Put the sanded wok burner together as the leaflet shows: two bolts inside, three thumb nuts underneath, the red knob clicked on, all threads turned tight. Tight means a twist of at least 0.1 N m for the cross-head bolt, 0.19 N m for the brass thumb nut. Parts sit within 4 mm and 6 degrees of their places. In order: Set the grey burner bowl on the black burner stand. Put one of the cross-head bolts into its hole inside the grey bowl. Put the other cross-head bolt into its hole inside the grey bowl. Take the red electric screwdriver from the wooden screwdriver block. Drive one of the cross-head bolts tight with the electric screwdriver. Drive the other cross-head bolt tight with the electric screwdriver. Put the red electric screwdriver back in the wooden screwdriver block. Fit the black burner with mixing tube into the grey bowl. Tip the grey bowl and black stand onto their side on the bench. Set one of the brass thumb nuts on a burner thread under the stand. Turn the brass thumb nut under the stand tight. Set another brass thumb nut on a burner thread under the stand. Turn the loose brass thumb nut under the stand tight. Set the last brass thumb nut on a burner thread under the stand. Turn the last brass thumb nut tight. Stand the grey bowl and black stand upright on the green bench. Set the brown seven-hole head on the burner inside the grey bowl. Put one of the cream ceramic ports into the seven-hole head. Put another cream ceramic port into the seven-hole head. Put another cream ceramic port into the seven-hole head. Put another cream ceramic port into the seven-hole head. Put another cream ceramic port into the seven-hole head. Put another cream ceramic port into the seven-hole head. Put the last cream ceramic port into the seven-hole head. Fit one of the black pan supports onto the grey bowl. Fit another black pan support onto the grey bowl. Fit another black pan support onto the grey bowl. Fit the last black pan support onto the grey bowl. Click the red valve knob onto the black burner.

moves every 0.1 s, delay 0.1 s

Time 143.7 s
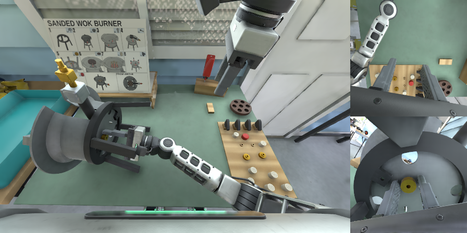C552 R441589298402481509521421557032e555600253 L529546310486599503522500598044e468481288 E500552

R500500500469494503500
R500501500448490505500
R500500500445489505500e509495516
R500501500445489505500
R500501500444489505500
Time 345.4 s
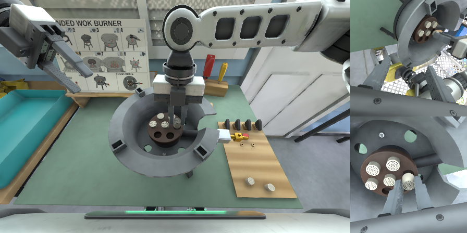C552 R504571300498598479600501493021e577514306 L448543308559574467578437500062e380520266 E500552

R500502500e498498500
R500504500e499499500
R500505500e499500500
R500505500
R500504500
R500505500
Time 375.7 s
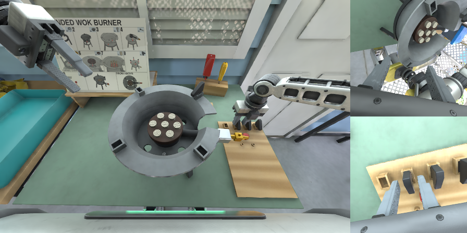C552 R577616330500600500600500499032e619535277 L448542308559574467578437500062e380519266 E500552

hold
R500500500500501500468
hold
hold
hold
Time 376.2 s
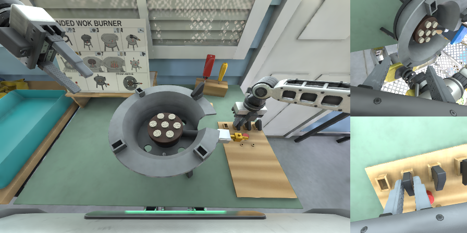C552 R577617330500600500600500498011e619535278 L448543308559574467578437500062e380520266 E500552

hold
hold
R500488500
R499476501
R494471504500499500500
R488472507500498500500
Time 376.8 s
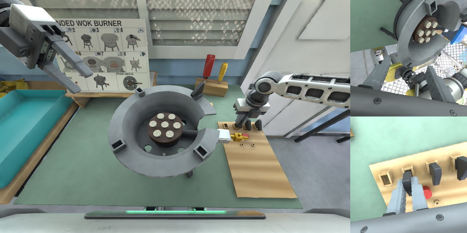C552 R577611330500600500600500498011e619533277 L448543308559574467578437500062e380520266 E500552

R477468512500496500500
R467462515500494500500
R460458516500493500500e478483525
R457457515500492500500
R455456513500490500500
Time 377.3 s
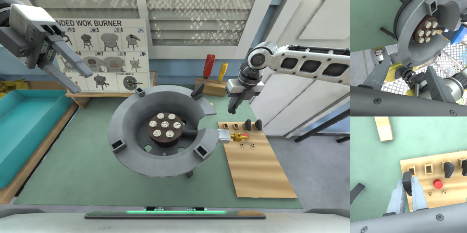C552 R561592337500600500600500508011e613527285 L448543308559574467578437500062e380520266 E500552

R454457511500489500500
R453458509500489500500
R452459506500489500500e466479520
R450460504500489501500e463478518
R449461502500488501500
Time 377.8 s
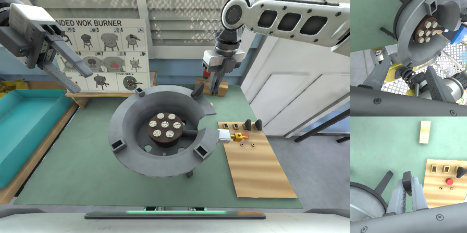C552 R536569342500600499596500528011e596517298 L448543308559574467578437500062e380520266 E500552

R449463499500488500500
R448464496501488500500
R446466493501489500500
R445469491500489500500e452482504
R444473488500490500500e450483501
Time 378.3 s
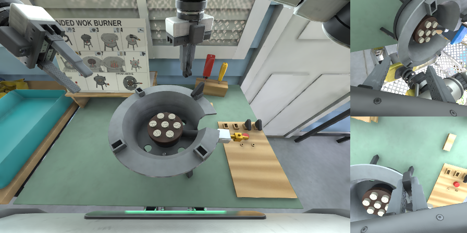C552 R508550340500600500588500548011e573508305 L448542308559574467578437500062e380520266 E500552

R444478484500490500500e451486497
R444486479500491501500
R446494478500492501500
R457508480500494500500
R471520484500496500500
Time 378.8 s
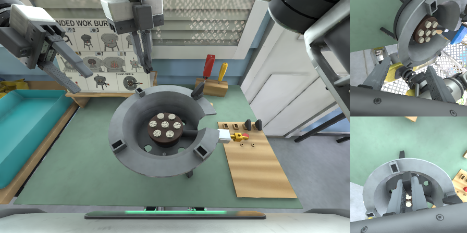C552 R479542330500600499578501562011e546502304 L448543308559574467578437500062e380520266 E500552

R486527491500498501500
R495526497500499501500
R500516500500499500500
hold
hold
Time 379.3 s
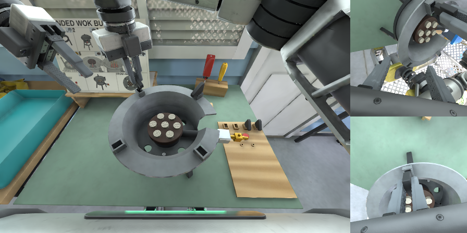C552 R473553327500600499576501565011e541508304 L448543308559574467578437500062e380520266 E500552

hold
R500500500
R500502499
R500504499e501499500
R500505499e501499500
R500505499
R500505499
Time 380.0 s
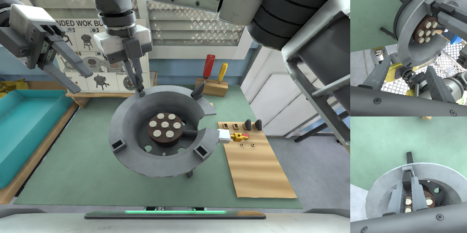C552 R473555326500600499576501565011e542508304 L448543308559574467578437500062e380520266 E500552

R500505500
R500505500
R500505500
R500505500
R500505500
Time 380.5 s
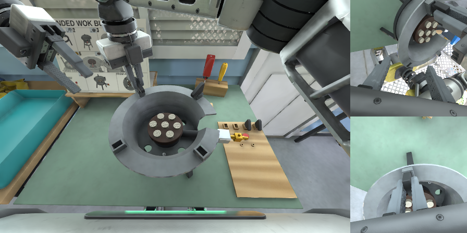C552 R473558326500600499576501565011e542509305 L448543308559574467578437500062e380520266 E500552

R500503500
R500501500
hold
hold
R500500500500500500514
hold
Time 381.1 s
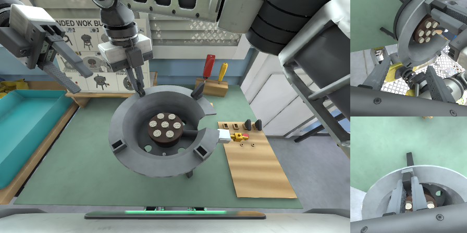C552 R473559326500600499576501565011e542510305 L448543308559574467578437500062e380520266 E500552

hold
hold
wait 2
R500493500
R500481500
R503472501501501500507
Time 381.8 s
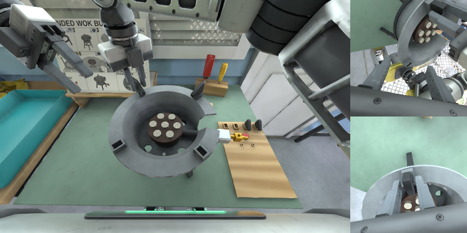C552 R473558326500600499576501565025e542509305 L448543308559574467578437500062e380520266 E500552

R509470503501502500500
R522475507500503500500
R539484511499505500500e534490502
R552495513500506500500e547495503
R559504514500508500500e554502502
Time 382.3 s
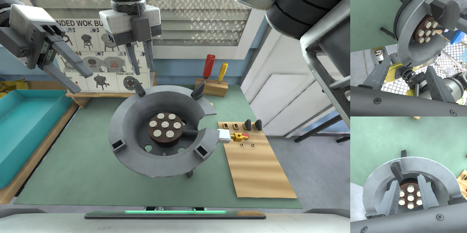C552 R483546329500600500579500561032e550503305 L448543308559573467578437500062e380520266 E500552

R561512512500509500500e556508499
R561516510500510500500e554510496
R560519507499510499500e553511491
R559522506499511499500
R559525504500511500500
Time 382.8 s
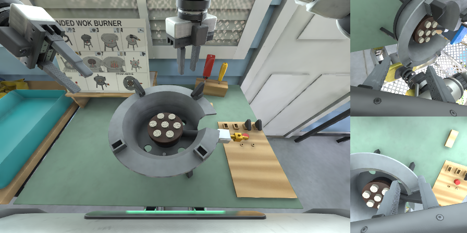C552 R514551335499600500588501547032e579507303 L448543308559573467578437500062e380520266 E500552

R558527503500511500500
R557528501500511500500
R556530500500512499500e540516476
R555532499500512499500e536513474
R554533497500511500500
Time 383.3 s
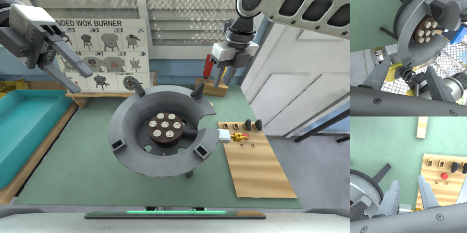C552 R545566336499600500596501527032e603516293 L448543308559573467578437500062e380520266 E500552

R553535495500510500500
R552537494499510500500
R549539493500509500500
R548541492500509499500
R543542491500507499500
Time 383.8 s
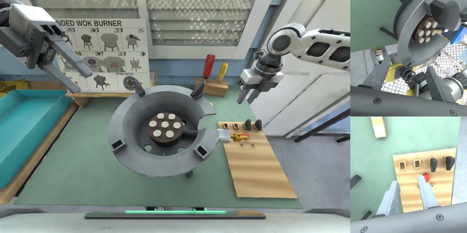C552 R573585334499600500600501508032e619525277 L448543308559573467578437500062e380520266 E500552

R537543492500506500500e511509482
R526540494500504500500
R513533497
R504522499
R500510500
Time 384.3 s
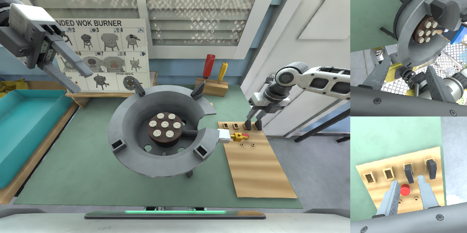C552 R590607330499600500600501499032e624531270 L448542308559574467578437500062e380520266 E500552

hold
hold
hold
R499508500
R499516499
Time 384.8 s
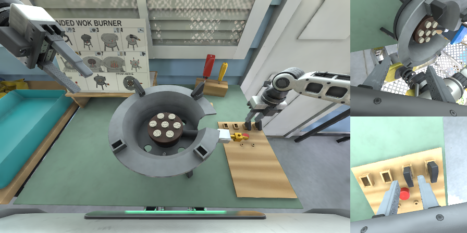C552 R590609330500600500600500499032e624532270 L448542308559574467578437500062e380520266 E500552

R500519499
R500516500
R500510500
hold
hold
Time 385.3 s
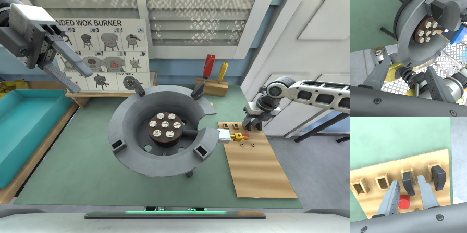C552 R590617330500600500600500499032e623534271 L448542308559574467578437500062e380520266 E500552

R500499500500501500468
hold
hold
hold
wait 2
R500487500
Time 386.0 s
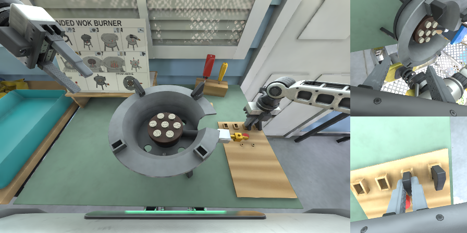C552 R590617330500600500600500498011e623534271 L448542308559574467578437500062e380520266 E500552

R499471500500499500500
R495454498500494500500
R490445494500488500500
R482442489500483500500e504482493 Le500500500
R473444484500480500500e501481497
